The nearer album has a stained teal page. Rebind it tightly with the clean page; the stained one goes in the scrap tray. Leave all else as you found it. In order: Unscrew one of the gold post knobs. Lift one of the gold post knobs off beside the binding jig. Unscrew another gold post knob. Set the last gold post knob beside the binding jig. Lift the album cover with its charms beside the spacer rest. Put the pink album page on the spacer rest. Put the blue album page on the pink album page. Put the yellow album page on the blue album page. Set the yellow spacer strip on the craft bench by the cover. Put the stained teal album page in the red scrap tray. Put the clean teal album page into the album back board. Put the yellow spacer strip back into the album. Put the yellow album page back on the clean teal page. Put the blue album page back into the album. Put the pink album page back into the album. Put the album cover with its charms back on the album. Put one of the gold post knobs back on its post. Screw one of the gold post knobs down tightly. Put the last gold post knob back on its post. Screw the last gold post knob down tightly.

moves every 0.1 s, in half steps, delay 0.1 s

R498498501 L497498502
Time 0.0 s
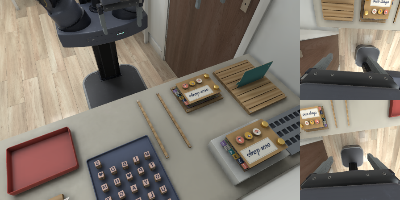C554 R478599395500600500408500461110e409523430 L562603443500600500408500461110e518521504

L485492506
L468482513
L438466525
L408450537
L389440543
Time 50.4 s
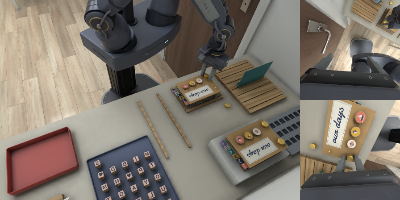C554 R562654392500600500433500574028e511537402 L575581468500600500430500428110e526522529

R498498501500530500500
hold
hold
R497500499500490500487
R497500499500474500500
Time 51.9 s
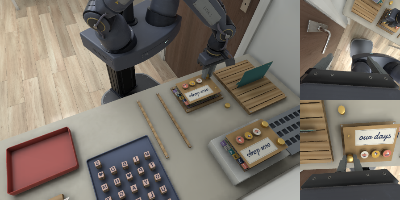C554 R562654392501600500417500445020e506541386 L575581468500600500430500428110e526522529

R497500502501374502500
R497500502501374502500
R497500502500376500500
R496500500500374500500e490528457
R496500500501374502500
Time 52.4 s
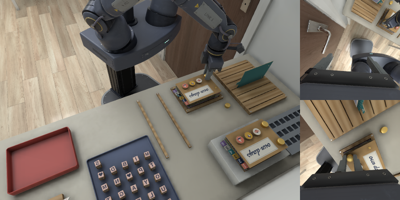C554 R562654392500600500514500401020e504546376 L575581468500600500430500428110e526522529

R497500499501372502500
R498500501500372500500
R498500501500374500500
R498500501500372500500
R498500501500374500500e494532469
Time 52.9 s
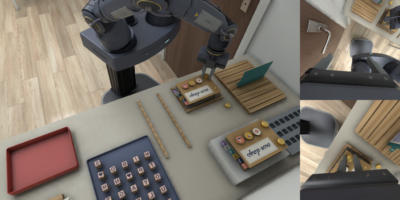C554 R562654392500600500598500480020e501554366 L575581468500600500430500428110e526522529

R498500501500374500500
R498500501500374500500
R498500501501372502500
R498500501501380502500
R498500501500424500500
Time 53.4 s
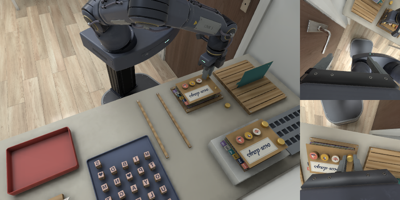C554 R562654392500600500569500572020e500560361 L575581468500600500430500428110e526522529

hold
hold
R498500501500500500500
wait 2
R498500501500504500510
R498500501500510500508
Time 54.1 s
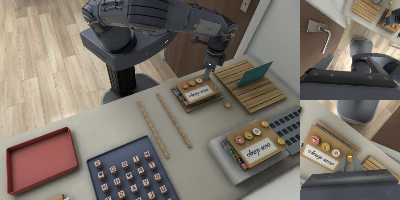C554 R562654392500600500542500591020e500561359 L575581468500600500430500428110e526522529

R498500501500520500500e499504498
R498500501500534500500
R497498499500568500500
R499498498499602498500
R498498501499622498500
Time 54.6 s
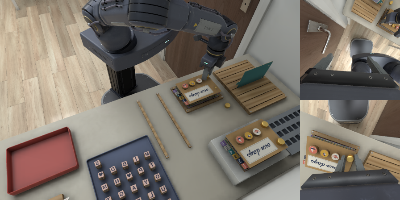C554 R562654392500600500579500561028e500559361 L575581468500600500430500428110e526522529

R498498501500624500500
R498498501500626500500e507478521
R498498501500626500500
R498498501500626500500
R498498501500622500500
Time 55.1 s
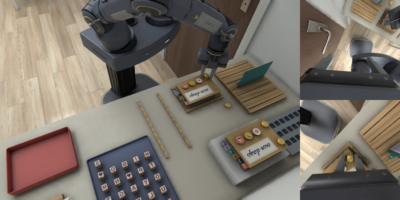C554 R562654392499600500594500467028e502554366 L575581468500600500430500428110e526522529

R498498501500624500500
R498498501499624498500
R498500501499626498500
R497498499500626500500e509480532
R497498499500624500500
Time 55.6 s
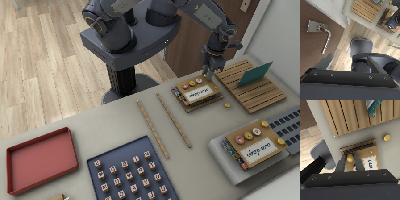C554 R562654392500600500513500401028e504546375 L575581468500600500430500428110e526522529

R498498501500624500500
R498500501500626500500
R498498501500628500500
R497498499499626498500
R498498501499624498500e509486541
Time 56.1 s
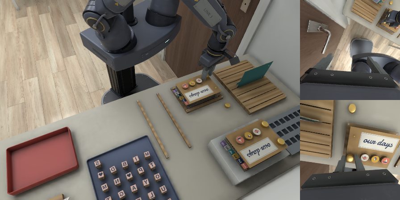C554 R562654392500600500417500445028e506541385 L575581468500600500430500428110e526522529

R498500501500622500500
R498500501500622500500
R498498501500624500500
R497498499500626500500
R497498499500622500500
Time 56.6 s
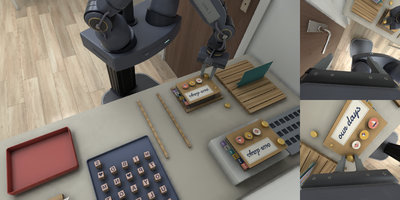C554 R562654392500600500413500549028e509538397 L575581468500600500430500428110e526522529

R497498499499616498500
R498498501499576498500
R498500501500530500500
hold
hold
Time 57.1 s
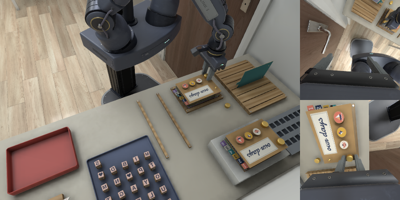C554 R562654392500600500462500593028e512537406 L575581468500600500430500428110e526522529

R497498499
hold
R497498499
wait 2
R497498499500490500487
R497498499500474500500e495500482
R497498499500436500500
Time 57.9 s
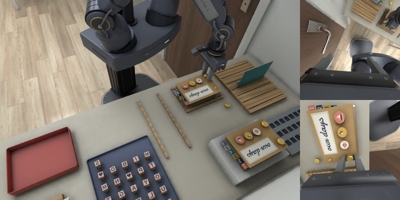C554 R562654392500600500459500591028e511537406 L575581468500600500430500428110e526522529

R498500501500400500500
R498500501500380500500
R498500501502372499500
R498500501502374499493
R497500502500374500500e486512446
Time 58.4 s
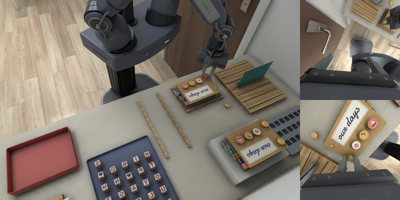C554 R562654392500600500405500531020e509538396 L575581468500600500430500428110e526522529

R497500502500372500500
R496500500500372500504
R496500500501376502500
R496500500501374502500
R496500500501372502500
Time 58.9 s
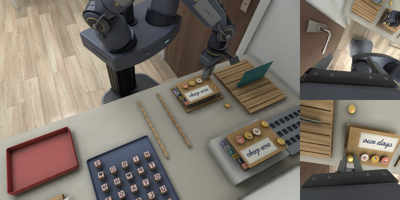C554 R562654392500600500430500428019e505542383 L575581468500600500430500428110e526522529

R496500500500372500500
R496500500500372500500
R496500500501374502500
R496500500501376502500e493532458
R497500499500374500500
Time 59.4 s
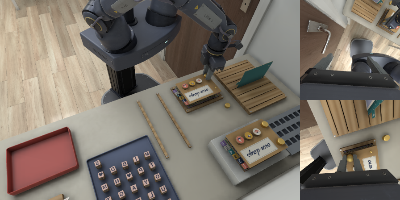C554 R562654392500600500545500411020e503549372 L575581468500600500430500428110e526522529

R497500499500374500500
R497500499500374500500
R496500500500374500500
R497500499500372500500
R497500499500374500500e496534472
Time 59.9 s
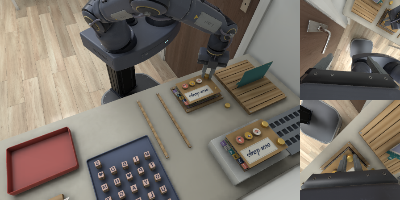C554 R562654392500600500600500491020e501554365 L575581468500600500430500428110e526522529

R497500499500374500500
R497502499500374500500
R497502499498382501500
R498500501498422501500
hold
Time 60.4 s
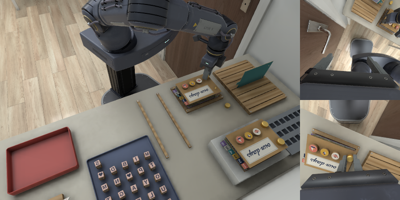C554 R562654392500600499546500589020e500562359 L575581468500600500430500428110e526522529

R498500501500496500500
hold
R498500501500500500510
R498500501500504500508
R498500501500510500500
R498500501500520500500
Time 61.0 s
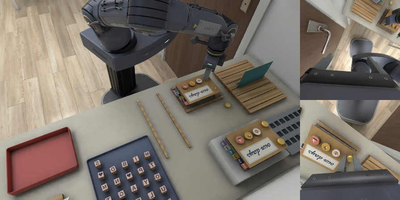C554 R562654392500600500543500590020e500562359 L575581468500600500430500428110e526522529

R498500501500534500500e501500502
R497500499500568500500
R497500499500602500500
R498498501500622500500
R499498503500626500500
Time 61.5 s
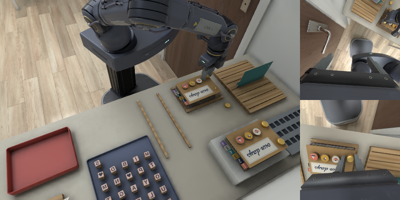C554 R562654392499600500585500553028e500559361 L575581468500600500430500428110e526522529

R498498501499626498500e505476522
R498498501499626498500
R497498499500624500500
R498498501500626500500
R498498501500626500500
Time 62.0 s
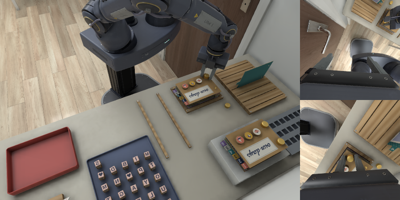C554 R562654392500600500585500448028e502552367 L575581468500600500430500428110e526522529

R498498501500626500500
R498498501500626500500e507478528
R498498501500626500500
R497498499500624500500
R497498499500626500500
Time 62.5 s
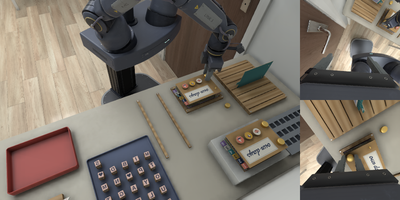C554 R562654392500600501481500402028e504545377 L575581468500600500430500428110e526522529

R498498501500626500500
R498498501500626500500
R498498501500624500500
R497498499500626500500
R498498501497626499500e512486542
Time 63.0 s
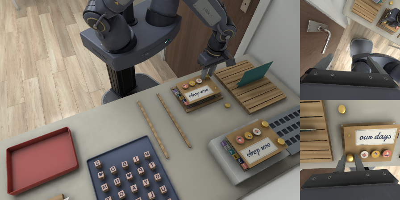C554 R562654392500600501403500475028e507540389 L575581468500600500430500428110e526522529

R498498501498622501500
R498500501500624500500
R497500499499626498500
R497498499499626498500
R498498501500618500500
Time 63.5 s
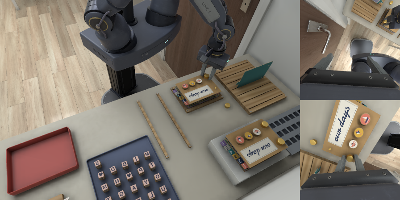C554 R562654392500600500425500567028e509538398 L575581468500600500430500428110e526522529

R498498501500576500500
R497498499500530500500
R497498499
hold
hold
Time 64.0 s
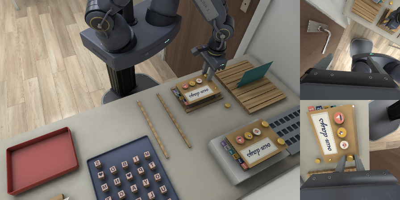C554 R562654392500600500463500593028e511537405 L575581468500600500430500428110e526522529

hold
R497500499500488500487
R497500499500472500500
R497498499500436500500
R498498501500400500500
R498498501500378500500
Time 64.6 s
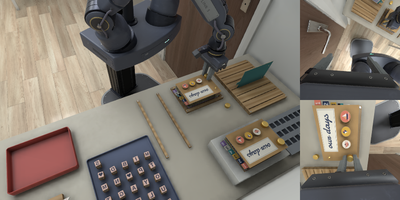C554 R562654392500600500435500576020e510537400 L575581468500600500430500428110e526522529

R498498501502374499493e483508445
R498498501502374499500
R497498499500374500500
R497498499500372500500
R497498499500372500504e487518448
